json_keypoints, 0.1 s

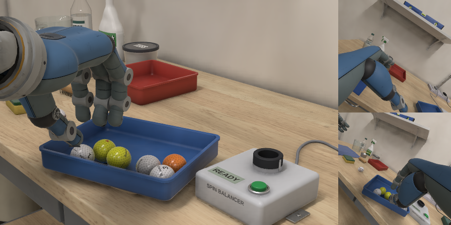R 595 -403 142, 40 25 -88, 81 36 47, 21, tips 27 52 198, 37 98 200, 7 98 200, -22 98 193. L 582 105 243, 53 -74 -41, -84 -54 -11, 154, tips 26 17 196, 37 -167 199, 7 -168 200, -22 -169 194. Camera 234 -1027 420, 61 71 -35, 76 -66 0
{"right": {"points": [547.1, -432.8, 248.3, 578.4, -410.1, 132.9, 611.2, -395.4, 151.8], "thumb": [26.8, 51.5, 198.1], "index": [36.7, 98.0, 199.7], "middle": [6.8, 98.1, 199.8], "ring": [-21.6, 98.3, 193.3]}, "left": {"points": [518.3, 194.4, 292.3, 509.4, 58.5, 233.9, 654.5, 152.0, 252.4], "thumb": [26.4, 17.3, 196.4], "index": [37.1, -167.0, 198.5], "middle": [7.0, -167.6, 199.6], "ring": [-22.1, -168.6, 193.6]}}

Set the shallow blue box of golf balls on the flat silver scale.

{"done": true}
